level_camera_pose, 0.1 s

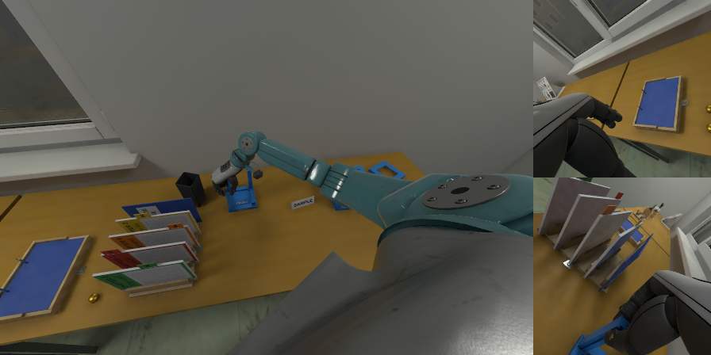R -141 542 430, -1 100 0, -98 -1 -19, 4, tips 16 33 124, 16 58 126, 7 45 63. L -530 382 -19, 0 100 0, 84 0 -54, 96, tips 15 12 123, 21 -106 124, 4 -106 125. Base. Head -39 47. Camera 655, 0 73 68, 100 0 0
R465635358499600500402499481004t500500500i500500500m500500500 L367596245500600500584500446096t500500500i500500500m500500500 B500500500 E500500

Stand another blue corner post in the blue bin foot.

R465635358499600500402499481000t501510497i502489496 L368595245 E501500
